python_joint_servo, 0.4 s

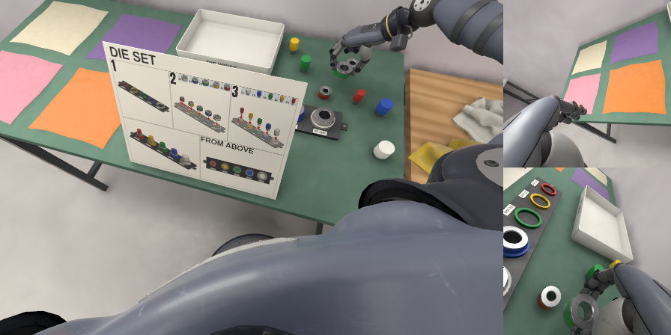R joints 60 79 -72 85 111 -49 -45, 520 -463 91, 0 -1 -100, 78 62 0, 40, tips 15 20 124, 24 75 125, 6 76 125, -10 42 56, -22 42 51. L joints 31 78 4 113 78 -93 22, 455 435 333, 0 0 -100, -100 0 0, 96, tips 15 12 123, 21 -106 124, 4 -106 125, -13 -107 122, -28 -104 102. Torso joints 738. Base. Head -20 66. Camera 106 -21 576, 38 -14 -91, -34 -94 0
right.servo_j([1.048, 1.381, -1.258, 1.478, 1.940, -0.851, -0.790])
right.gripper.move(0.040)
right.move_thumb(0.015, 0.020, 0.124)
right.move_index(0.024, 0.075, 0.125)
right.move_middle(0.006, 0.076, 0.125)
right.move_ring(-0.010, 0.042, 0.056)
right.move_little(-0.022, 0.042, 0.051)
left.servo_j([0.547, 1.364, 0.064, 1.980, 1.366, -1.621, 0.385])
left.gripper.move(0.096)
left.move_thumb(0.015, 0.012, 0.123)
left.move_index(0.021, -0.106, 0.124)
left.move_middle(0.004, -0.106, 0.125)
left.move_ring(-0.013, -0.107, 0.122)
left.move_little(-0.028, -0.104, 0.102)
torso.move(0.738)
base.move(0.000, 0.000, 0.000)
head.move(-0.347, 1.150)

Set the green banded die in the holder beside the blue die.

right.servo_j([1.058, 1.296, -1.239, 1.575, 1.871, -0.890, -0.764])
right.gripper.move(0.026)
right.move_thumb(0.017, 0.048, 0.116)
right.move_index(0.022, 0.058, 0.121)
right.move_middle(0.006, 0.063, 0.121)
left.servo_j([0.542, 1.364, 0.069, 1.980, 1.367, -1.620, 0.384])
